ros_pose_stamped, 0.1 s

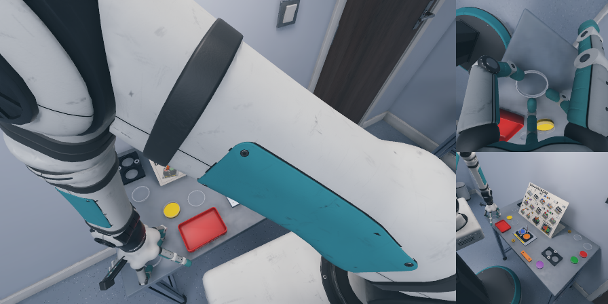R 331 344 9, 0 0 -100, 96 -28 0, 50, tips 0 -33 135, 102 -33 138, 20 27 135, -20 27 135, -107 -35 135. Base. Camera 96 205 687, 57 -25 -78, -40 -92 0
pose: {position: {x: 0.3308, y: 0.3437, z: 0.0089}, orientation: {x: 0.801, y: 0.599, z: 0.001, w: 0.002}}
gripper: {position: 0.0504}
thumb: {thumb_x: 0.0000, thumb_y: -0.0330, thumb_z: 0.1353}
index: {index_x: 0.1016, index_y: -0.0329, index_z: 0.1383}
middle: {middle_x: 0.0197, middle_y: 0.0267, middle_z: 0.1350}
ring: {ring_x: -0.0197, ring_y: 0.0270, ring_z: 0.1354}
little: {little_x: -0.1068, little_y: -0.0349, little_z: 0.1347}
base: {forward: 0.0000, left: 0.0000, turn_left: 0.000}

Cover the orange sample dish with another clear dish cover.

pose: {position: {x: 0.3306, y: 0.3429, z: 0.0099}, orientation: {x: 0.801, y: 0.599, z: 0.002, w: 0.002}}
gripper: {position: 0.0351}
thumb: {thumb_x: 0.0000, thumb_y: -0.0285, thumb_z: 0.1333}
index: {index_x: 0.0980, index_y: -0.0318, index_z: 0.1404}
middle: {middle_x: 0.0167, middle_y: 0.0236, middle_z: 0.1332}
ring: {ring_x: -0.0177, ring_y: 0.0240, ring_z: 0.1336}
little: {little_x: -0.1043, little_y: -0.0339, little_z: 0.1367}
base: {forward: 0.0000, left: -0.0001, turn_left: 0.000}
